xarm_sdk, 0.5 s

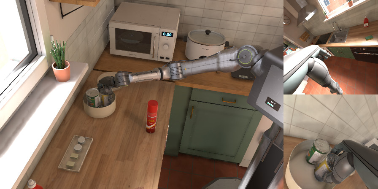R 582 -820 92, 2 -17 -98, 14 -97 18, 72, tips 18 9 148, 26 98 149, 5 100 149, -15 94 145, -33 94 130. L 442 405 599, 0 0 -100, -100 0 0, 114, tips 18 13 147, 25 -124 148, 5 -124 149, -15 -125 145, -33 -123 122. Camera 1155 352 1203, -45 -62 -65, -83 56 4
right.set_servo_cartesian([581.6, -820.4, 92.3, 169.9, 0.1, 7.9])
right.set_gripper_position(535)
right.move_thumb(17.8, 9.4, 148.3)
right.move_index(25.6, 97.7, 149.5)
right.move_middle(4.8, 100.5, 149.2)
right.move_ring(-15.3, 93.8, 144.9)
right.move_little(-32.9, 94.1, 129.9)
left.set_servo_cartesian([442.1, 404.6, 598.8, 179.9, 0.1, -90.0])
left.set_gripper_position(850)
left.move_thumb(17.9, 12.6, 147.0)
left.move_index(25.1, -124.1, 148.4)
left.move_middle(4.8, -124.5, 149.1)
left.move_ring(-14.9, -125.1, 144.7)
left.move_little(-33.4, -122.9, 122.4)

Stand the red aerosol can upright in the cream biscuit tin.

right.set_servo_cartesian([581.4, -819.1, 138.8, 169.8, 0.1, 8.2])
right.set_gripper_position(726)
right.move_thumb(17.7, -1.6, 148.3)
right.move_index(25.3, 112.6, 149.6)
right.move_middle(4.7, 115.8, 149.3)
right.move_ring(-14.8, 113.1, 145.1)
right.move_little(-33.1, 114.2, 126.8)
left.set_servo_cartesian([442.4, 404.2, 598.9, 179.9, 0.0, -90.0])
